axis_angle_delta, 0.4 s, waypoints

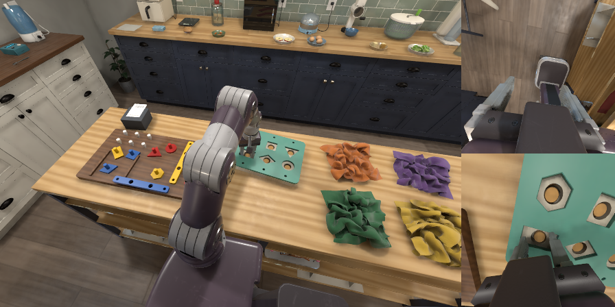R -5 -653 52, 2 -7 -100, -95 -32 0, 44. L 316 231 187, 0 0 -100, 0 -100 0, 94. Base. Head -78 51. Camera -45 -76 752, 13 -61 -78, -98 -21 0

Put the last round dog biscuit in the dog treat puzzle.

right position: 0.0 -0.1 0.4; rotation: 0.24 0.51 0.82 0.7; gripper: 0.4
left position: 0.1 0.0 0.0
base: 0.0 0.0 0.0
